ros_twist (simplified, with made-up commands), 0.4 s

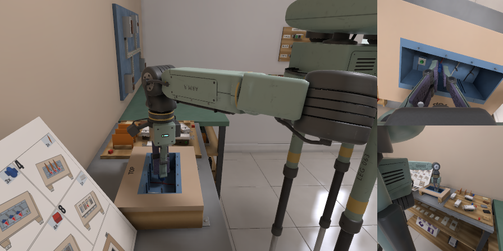R 631 -8 52, 0 0 -100, -8 100 0, 9. Base. Camera 700 553 405, -23 -90 -37, -97 23 2

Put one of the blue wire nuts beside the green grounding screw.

twist: {linear: {x: 0.001, y: 0.001, z: -0.010}, angular: {x: 0.00, y: 0.00, z: -0.32}}
gripper: {position: 0.007}
cmd_vel: {linear: {x: 0.000, y: 0.000}, angular: {z: 0.000}}
